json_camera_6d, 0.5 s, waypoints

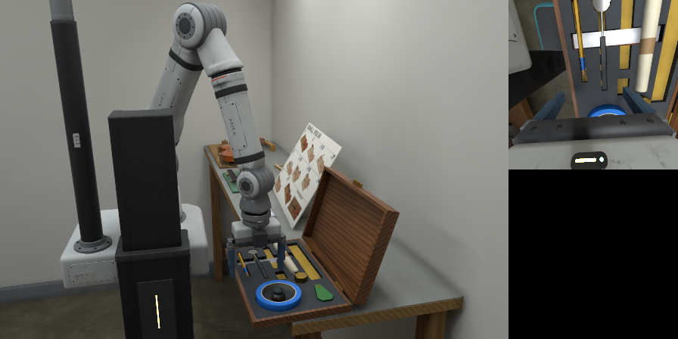R 6 241 1054, 1 96 29, 97 -8 23, 110. Base. Camera 582, -1 -96 -29
{"arm": {"position": [0.006, 0.241, 1.054], "rotation": [-0.240, -0.282, 0.929, 0.971, -0.084, 0.225], "gripper": 0.110}, "base": [0.000, 0.000, 0.000]}

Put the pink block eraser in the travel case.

{"arm": {"position": [0.007, 0.266, 1.063], "rotation": [-0.240, -0.281, 0.929, 0.971, -0.084, 0.225], "gripper": 0.110}, "base": [0.000, 0.000, 0.001]}
